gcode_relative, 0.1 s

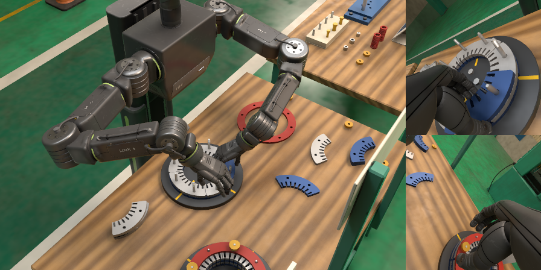R 462 -331 237, 0 0 -100, 90 43 0, 47, tips 13 12 104, 17 71 106, 4 72 105, -11 73 102, -23 75 92. L 363 -123 49, 0 0 -100, 73 68 0, 44, tips 12 -8 105, 18 -65 105, 3 -65 105, -10 -67 102, -23 -60 92. Base. Camera 884 -911 1172, -43 54 -72, 79 61 -1

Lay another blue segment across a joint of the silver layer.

T1 G91 G1 X8.3 Y24.5 Z-6.1 A0.0 B0.0 C5.9 S53.3
T1 M100 (little) 0.0 1.0 -0.3
T2 G91 G1 X-0.4 Y0.7 Z10.1 A0.0 B0.0 C0.0 S47.7
T2 M100 (index) 0.0 -1.6 0.1
T2 M100 (middle) 0.0 -1.5 0.1
T2 M100 (ring) 0.0 -1.5 0.0
